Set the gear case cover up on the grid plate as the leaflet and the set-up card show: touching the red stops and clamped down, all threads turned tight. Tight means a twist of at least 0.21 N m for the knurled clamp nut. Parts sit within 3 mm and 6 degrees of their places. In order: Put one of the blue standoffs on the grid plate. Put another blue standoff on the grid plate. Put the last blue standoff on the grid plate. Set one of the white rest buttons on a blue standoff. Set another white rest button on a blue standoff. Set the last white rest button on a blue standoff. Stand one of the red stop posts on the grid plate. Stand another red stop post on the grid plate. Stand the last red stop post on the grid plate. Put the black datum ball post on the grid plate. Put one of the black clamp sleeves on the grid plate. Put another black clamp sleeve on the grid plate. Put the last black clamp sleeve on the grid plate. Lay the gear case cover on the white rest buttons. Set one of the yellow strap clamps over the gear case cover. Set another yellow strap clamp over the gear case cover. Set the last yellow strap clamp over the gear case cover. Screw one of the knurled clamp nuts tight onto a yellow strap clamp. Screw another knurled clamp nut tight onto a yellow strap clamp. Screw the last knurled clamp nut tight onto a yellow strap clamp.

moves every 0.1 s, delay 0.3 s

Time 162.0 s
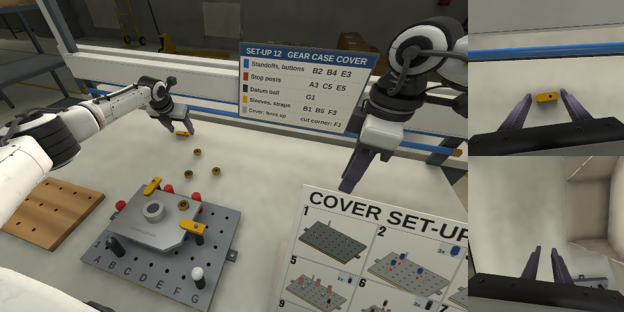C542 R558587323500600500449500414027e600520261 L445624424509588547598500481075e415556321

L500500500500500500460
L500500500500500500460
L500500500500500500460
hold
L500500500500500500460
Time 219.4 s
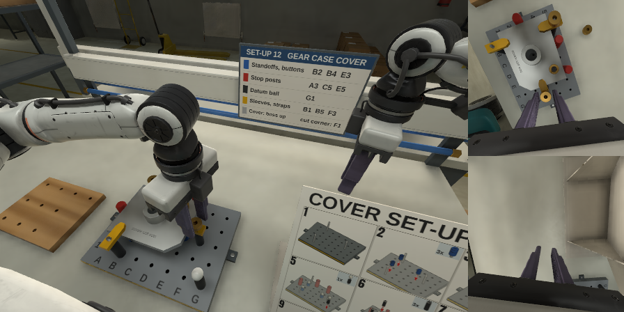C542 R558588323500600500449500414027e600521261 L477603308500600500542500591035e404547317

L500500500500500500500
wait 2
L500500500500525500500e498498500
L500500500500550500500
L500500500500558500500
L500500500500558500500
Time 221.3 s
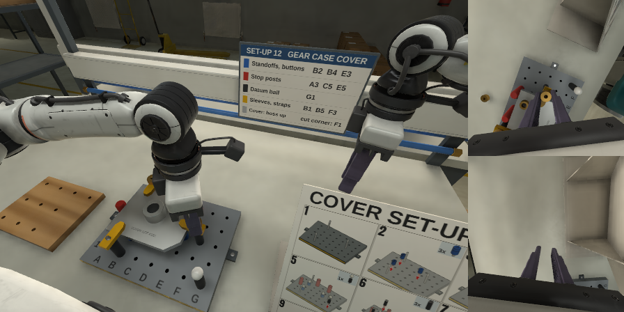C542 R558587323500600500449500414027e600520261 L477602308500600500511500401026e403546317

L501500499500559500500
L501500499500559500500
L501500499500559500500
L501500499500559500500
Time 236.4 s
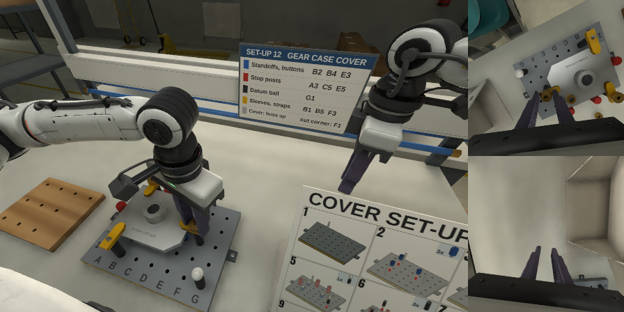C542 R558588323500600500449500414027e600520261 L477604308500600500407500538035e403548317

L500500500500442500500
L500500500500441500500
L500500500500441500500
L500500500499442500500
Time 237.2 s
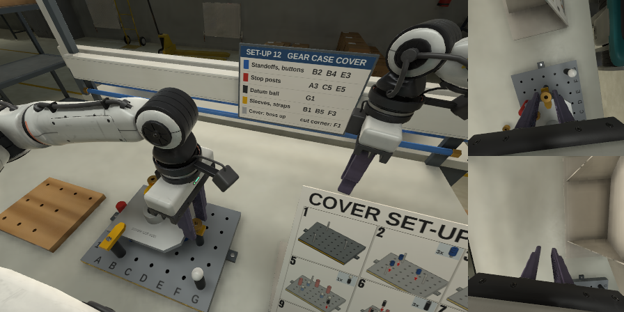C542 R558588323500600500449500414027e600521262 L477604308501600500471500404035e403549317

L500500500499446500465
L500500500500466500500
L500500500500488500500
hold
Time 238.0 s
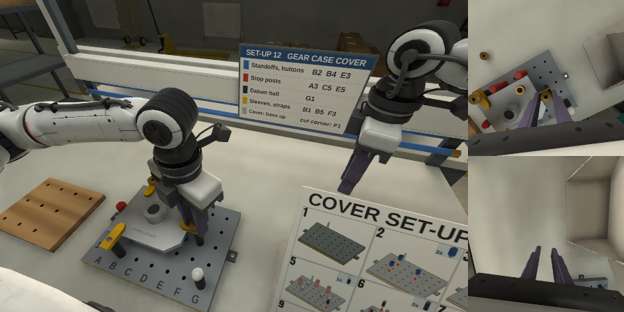C542 R558588323500600500449500414027e600521262 L477604308500600500579500438027e403549317

L501500500500522500500
L501500500500545500500e500497501
L501500500500553500500
L500500500500553500500
L500500500500553500500
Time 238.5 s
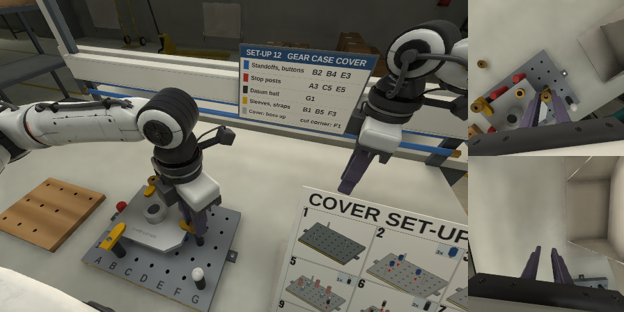C542 R558588323500600500449500414027e600520261 L477604308500600500555500416027e403548317

L501500500500553500500
L501500500500553500500
L501500500500553500500e499498500
L501500500500553500500
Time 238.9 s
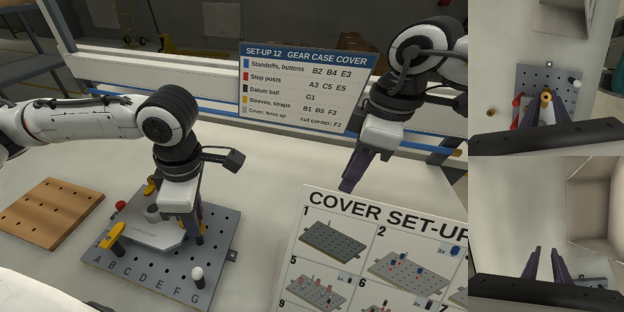C542 R558587323500600500449500414027e600520261 L477603308500600500478500402027e403548317

L501500500500553500500
L501500500500553500500
L501500500500553500500
L501500500500553500500
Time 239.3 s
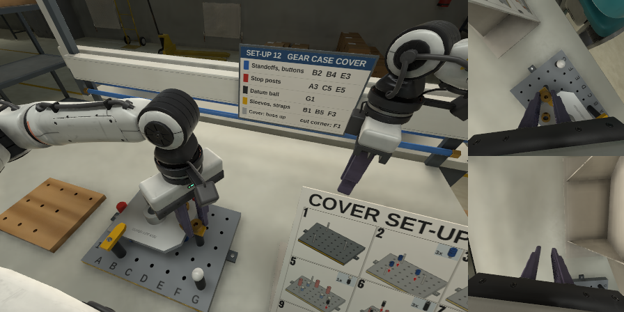C542 R558589323500600500449500414027e600521262 L477604308500600500414500448027e403548317

L501500500500553500500
L501500500500554500500e500497501
L501500500500551499500
L501500500500539499500
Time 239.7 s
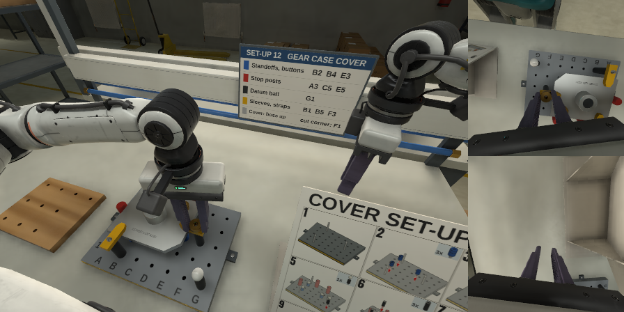C542 R558588323500600500449500414027e600521262 L477604308499600500403499525028e404549317

R500500500 L500500500500481500500
hold
hold
hold
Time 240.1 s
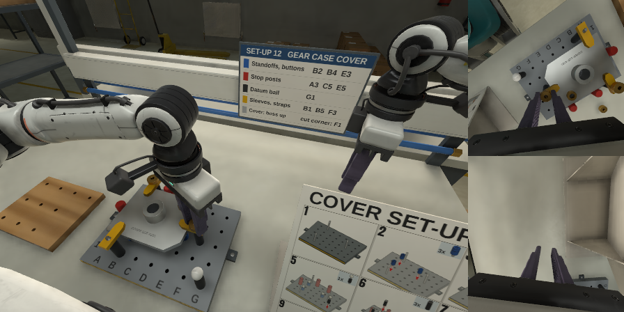C542 R558587323500600500449500414027e600520261 L477603308500600500416500555027e403547317

hold
L500500499500514501500
L500499499499529501500
L500499499499536500500
L500499499500536500500
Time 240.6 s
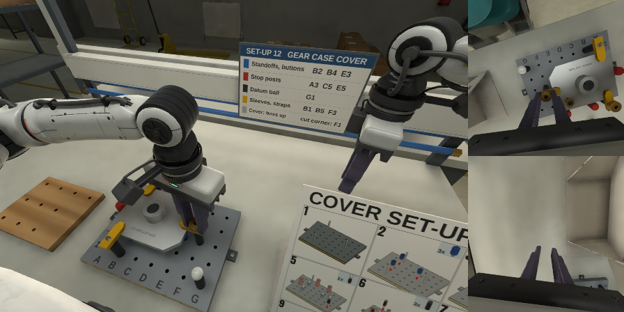C542 R558587323500600500449500414027e600520261 L477603308500600500411500546026e403547317

L500499499500536500500
L501499500500534500500
L501499500500521500500
L501499499500508500500
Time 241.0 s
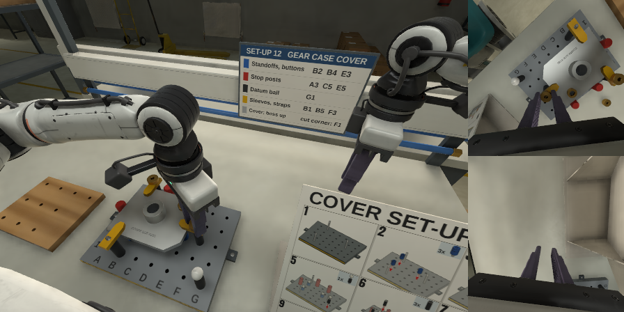C542 R558587323500600500449500414027e600520261 L477603308499600500447500585028e404548317

hold
hold
L500499499499501500510
L500499499499501500508e499496500
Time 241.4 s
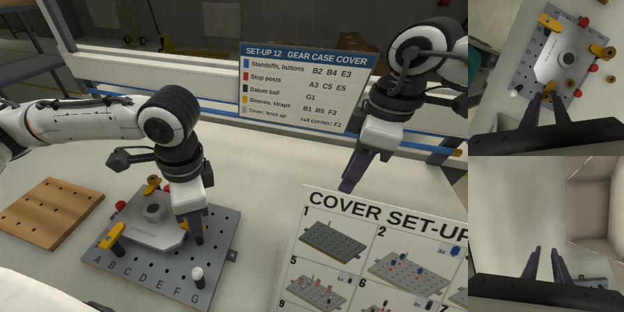C542 R558588323500600500449500414027e600520261 L477603308499600500469499595027e404548317

hold
L500500500
hold
hold
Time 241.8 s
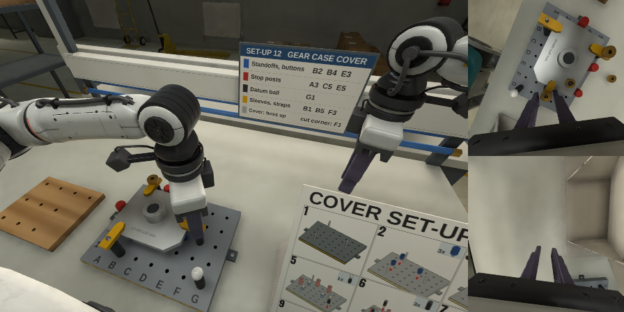C542 R558587323500600500449500414027e600520261 L477603308499600500470500596035e404547317

hold
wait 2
L500489500
L500478500
L500475500
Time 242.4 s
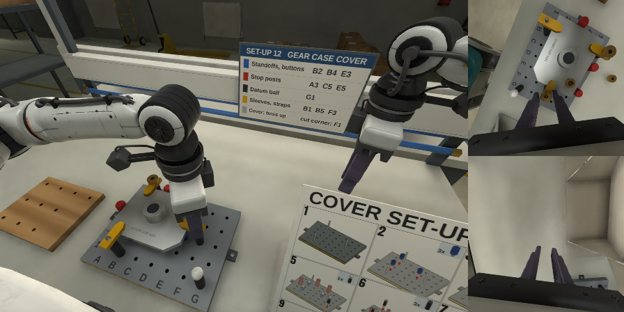C542 R558587323500600500449500414027e600520261 L477603308499600499470500596035e404547317

L500479500
L500488500500500500500
hold
L500500500
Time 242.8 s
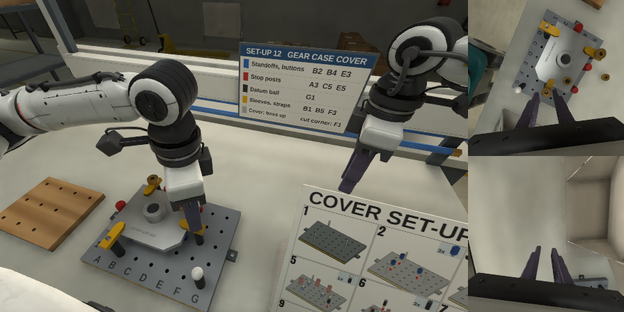C542 R558587323500600500449500414027e600520261 L477593308499600500470500595035e405543318

hold
B500500501
B499500511
B498500528
B497500545
R498500501 L498500500 B496500553
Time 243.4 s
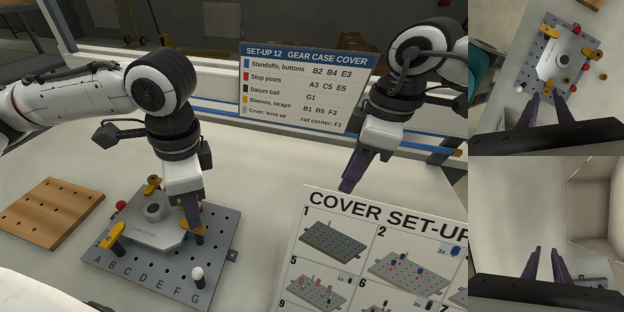C542 R558588323500600500449500414027e600520261 L477592308499600500470500595035e405543318

B496500552
B496500541
B498500524
hold
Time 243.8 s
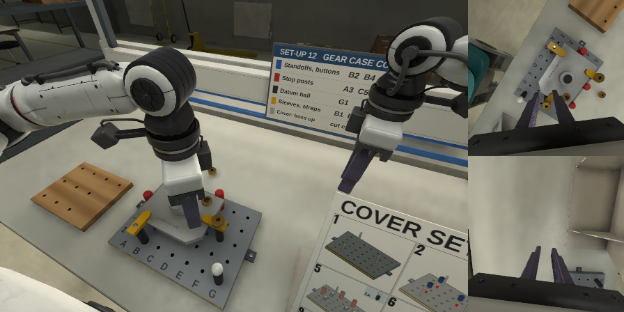C542 R557588324500600500449500414027e600520262 L477592308499600500470500595035e405543318

R502500499 L502500500
hold
hold
hold
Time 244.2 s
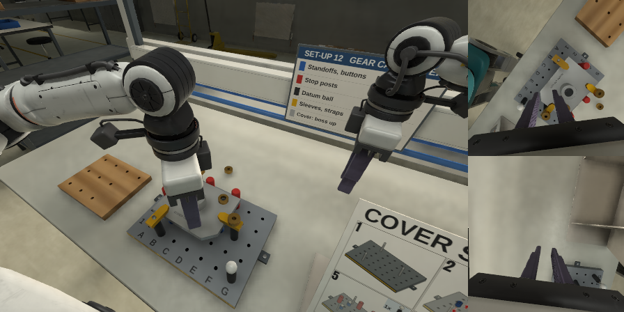C542 R557588323501600500449500414027e600520262 L477592308500600500470500595035e405543318

hold
hold
L501493502500496500510
L501487506500490500500
L503490512500480500500
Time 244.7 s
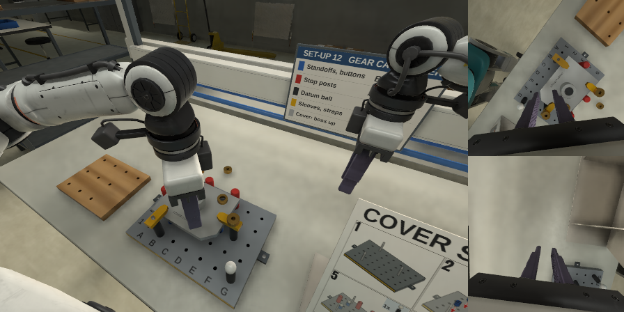C542 R558587323500600500449500414027e600520261 L477592308499600500470500595035e405543318

L505498517500470500500e500492501
Re500498499 L505503520500465500500e500489500
L505504522500463500500e500492500
L505505522500462500500
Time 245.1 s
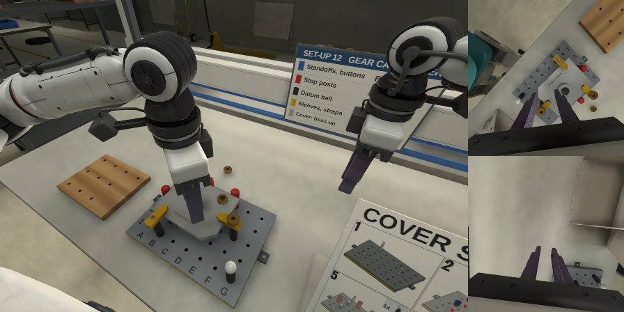C542 R558587323500600500449500414027e600520261 L478589310500600499455500589045e406541319

L505505522501462500500
L505506522501463500500
L506506522501463500500
L506506522501462500500
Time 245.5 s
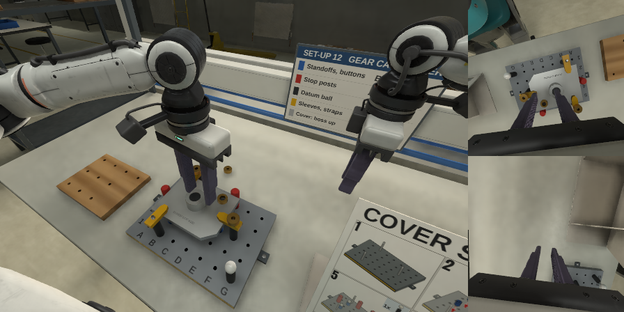C542 R558587323500600500449500414027e600520261 L480591321500600499411500545045e407538319

L506506521500462500500
L505506522500462500500e505500502
L505505522501462500500e505497502
L505505522501462500500
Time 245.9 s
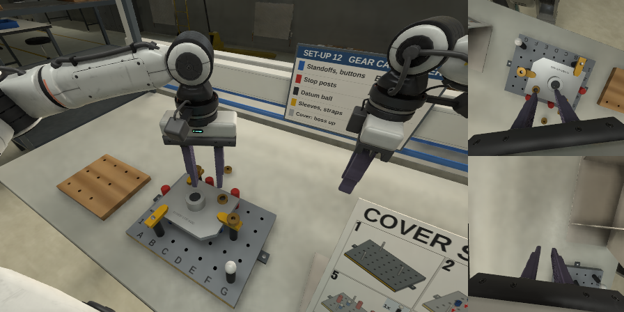C542 R558587323500600500449500414027e600520261 L482593329500600499400500497045e409539320

L505506522501463500500
L505506522500463500500
L506505522500462500500
L506505522501462500500
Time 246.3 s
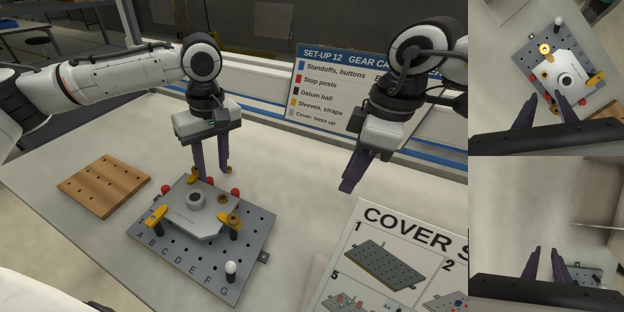C542 R558587323500600500449500414027e600520261 L485596340500600499423500436045e413539322

L506505522501462500500
L505506522500462500500e510499503
L505506522500463500500
L505506522501463500500
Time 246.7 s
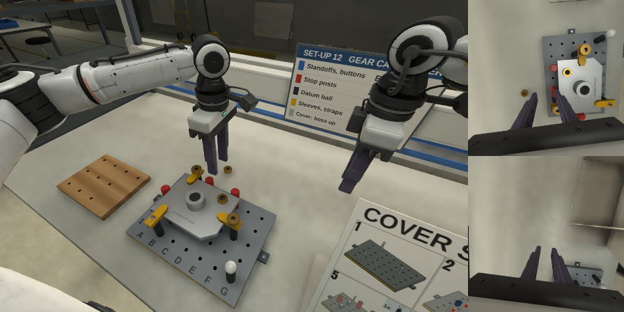C542 R558587323500600500449500414027e600520261 L487598349500600499463500407045e417540323

L505507521501462500500
L506511521500462500500
L506517522500463500500
L505528519501468500500
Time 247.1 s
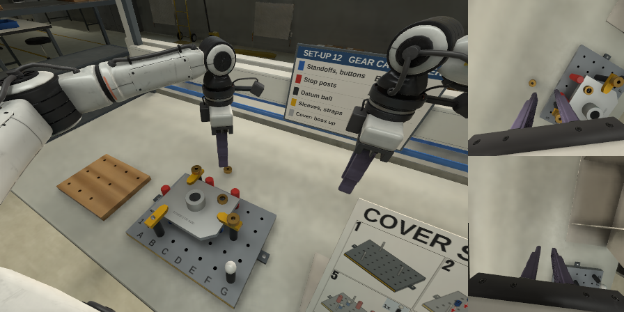C542 R558587323500600500449500414027e600520261 L490601360500600500527500404045e424541325

L503536514501475500500
L501534508501486500500
L500526503
L500514501500499500500
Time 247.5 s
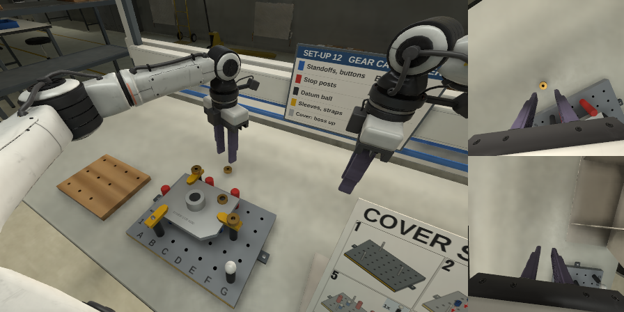C542 R558587323500600500449500414027e600520261 L492608367500600499568499427045e429545326

L501504500500500500500
hold
L500500500
hold
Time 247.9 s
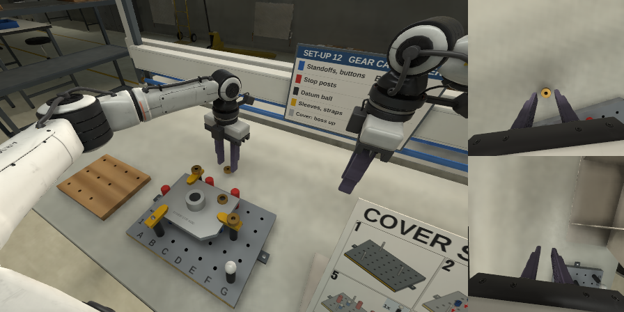C542 R558587323500600500449500414027e600520261 L492620370500600500577500437045e432550325

hold
hold
L500506500
L499512500
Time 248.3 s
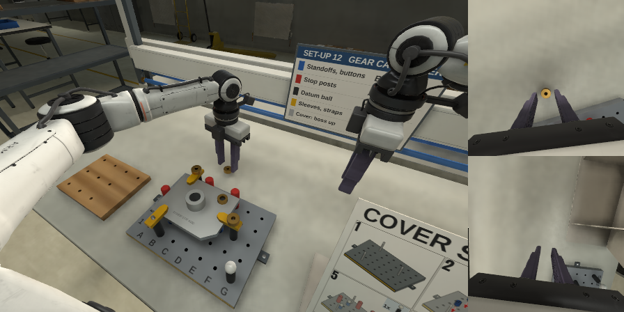C542 R558587323500600500449500414027e600520261 L492620370500600500577500436045e432550325

L499514500
L500510500
L500506500
hold
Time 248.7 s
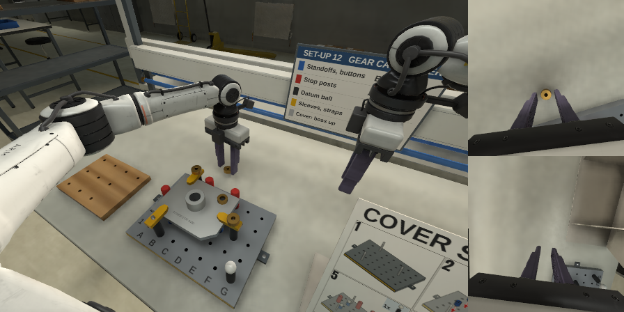C542 R558587323500600500449500414027e600520261 L492623370500600500577500436045e432551325

L500500500
L500499500500500500460
L500499500500500500460
L500500500500500500460
L500500500500500500461
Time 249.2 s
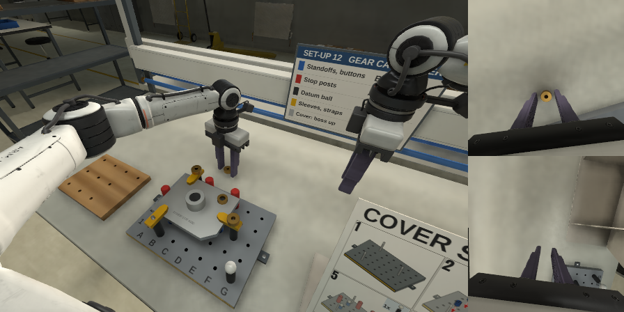C542 R558587323500600500449500414027e600520261 L492625370500600500577500436045e432553325

hold
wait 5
L500489500
L500475499500499500500
L497459495500495500500
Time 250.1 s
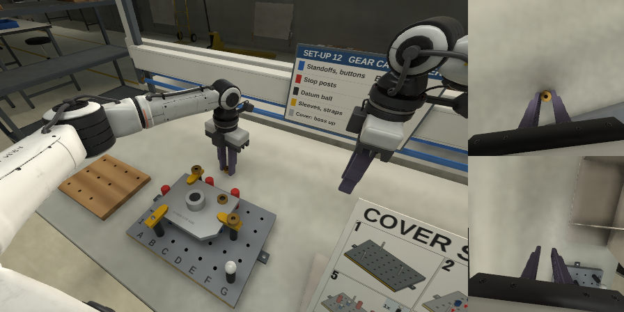C542 R558587323500600500449500414027e600520261 L492625370500600500577500436027e432553325

L493449489500490500500e487477501
L485449480500481500500e476477498
L479456470499472500500e469481495
L475470465498466500500
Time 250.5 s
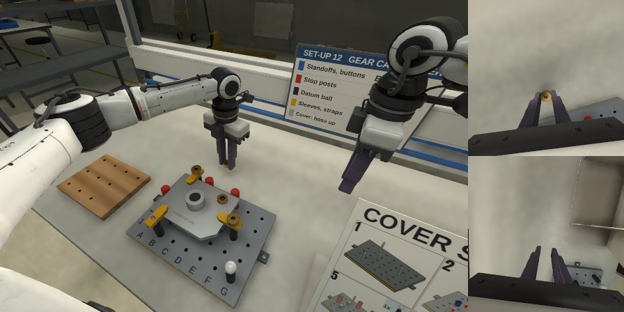C542 R558587323500600500449500414027e600520261 L491612368500600500580500440027e428546325

L474481462498463500500
L473491461499462500500
L473497461499463501500
L473499461498463500500
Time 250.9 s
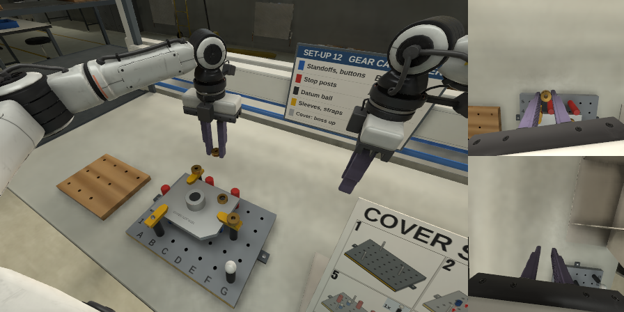C542 R558587323500600500449500414027e600520261 L482595355501600501598500480027e413540322

L473499461498462500500
L473499461498462500500
L473499461499463500500e470495479
L473499462499463500500
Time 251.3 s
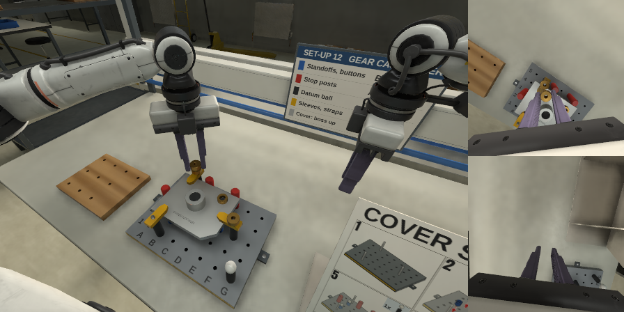C542 R558587323500600500449500414027e600520261 L470593339500600501593499536027e398541314

L475500463499464500500
L479504468498469500500
L483508476498476500500
L490514486499486500500
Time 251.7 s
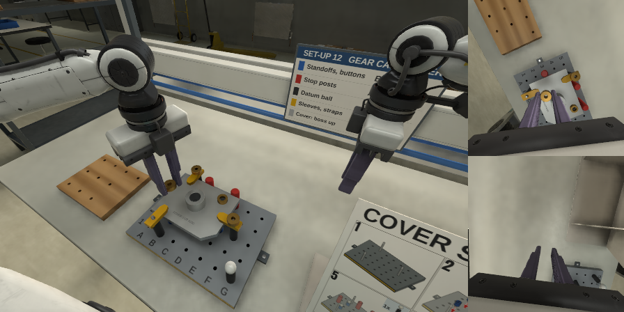C542 R558587323500600500449500414027e600520261 L460593324500600501565499576027e388540307

L497518494
L500512498
L500504500
L500500501500500500500
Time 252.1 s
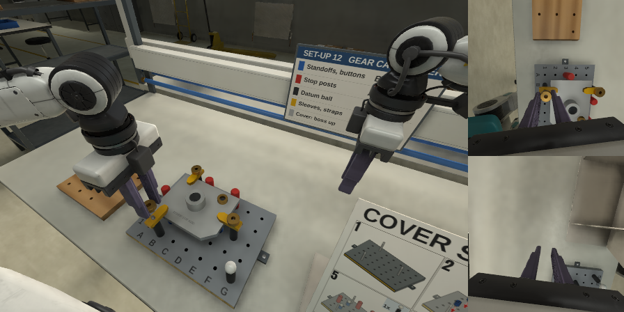C542 R558587323500600500449500414027e600520261 L452597313500600500534500594027e379541298

hold
L500500500
hold
hold
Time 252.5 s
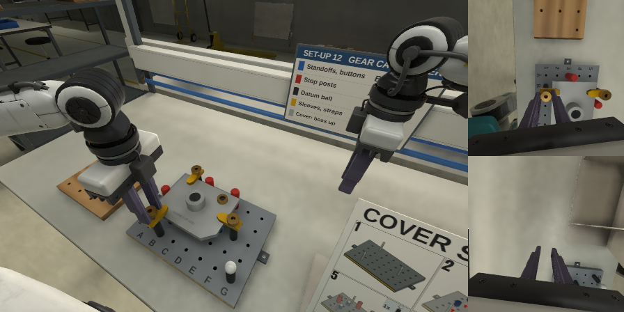C542 R558587323500600500449500414027e600520261 L452600313500600500534500594027e379541298

L500500500
L500502500
L500503500
L500503500
L500503500
L500504499
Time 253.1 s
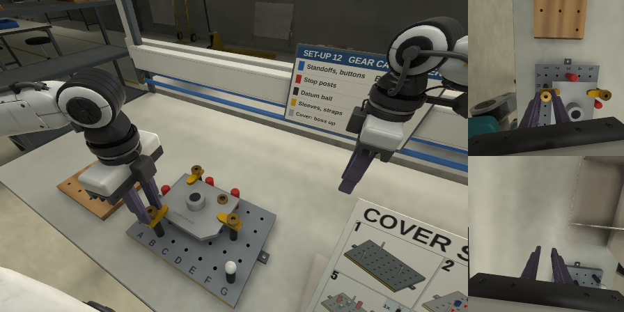C542 R558587323500600500449500414027e600520261 L452600313500600500534500594027e379541298

L500503499
hold
hold
L500501500500523500500
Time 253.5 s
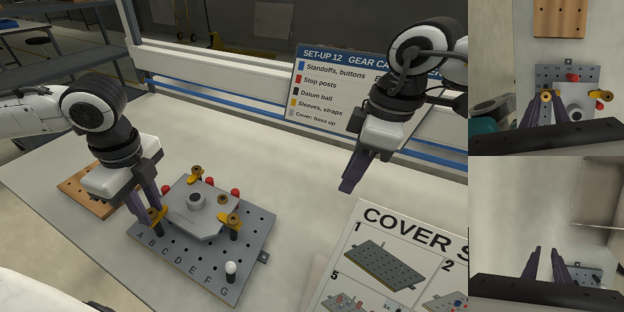C542 R558587323500600500449500414027e600520261 L452602313500600500534500594027e379542298

L500500500500547500500
L500500500500556500500
L500500500500557500500
L501500500500556500500e500497501
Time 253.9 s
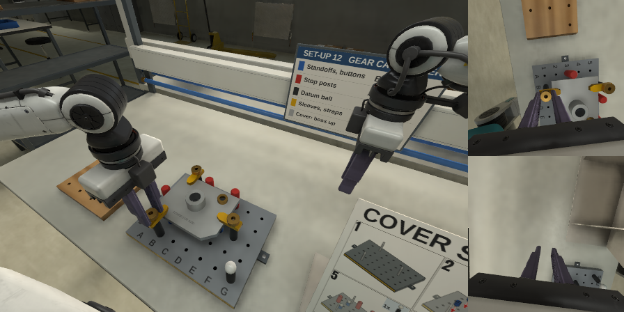C542 R558587323500600500449500414027e600520261 L452602313500600500564500577027e379542298

L501500500500556500500
L501500501500556500500
L501500501500557500500
L501500500500557500500
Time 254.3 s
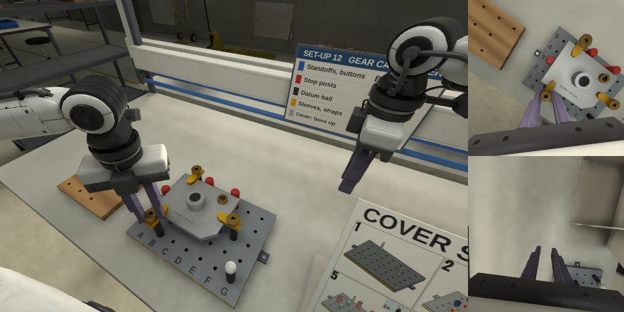C542 R558588323500600500449500414027e600520261 L452602313500600500600500502027e379542298

L501500500500556500500
L501500500500556500500
L502500500500557500500
L502500500500557500500e500498501
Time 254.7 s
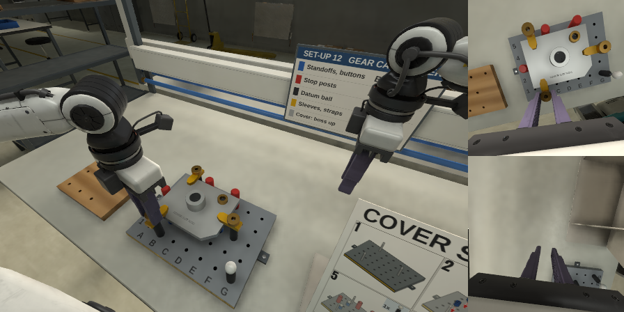C542 R558588323500600500449500414027e600520261 L452602313500600500567500426027e379542298

L502500500500556500500
L502500500500556499500
L502499500500557499500
L502499500500557500500
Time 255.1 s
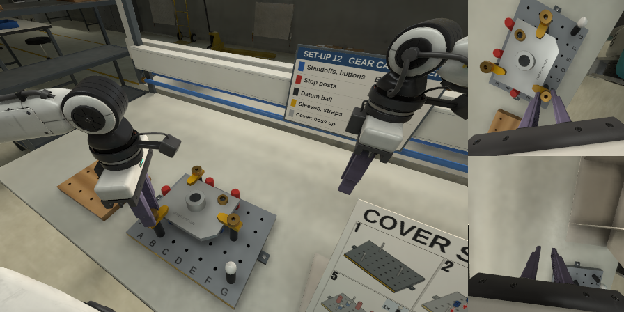C542 R558588323500600500449500414027e600520261 L452603313499600500488500401027e379542298

L502499499500556500500
L502499499500556500500
Re499500500 L501499499499557500500e500497500
L501499499499557500500
